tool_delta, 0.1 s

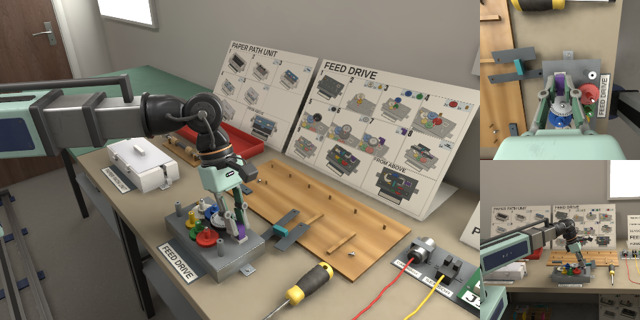R -24 441 515, 22 94 -26, -77 1 -63, 15. Base. Camera 512, -2 50 87, 100 4 0

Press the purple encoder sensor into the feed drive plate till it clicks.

R498500504500500500485 B500500500
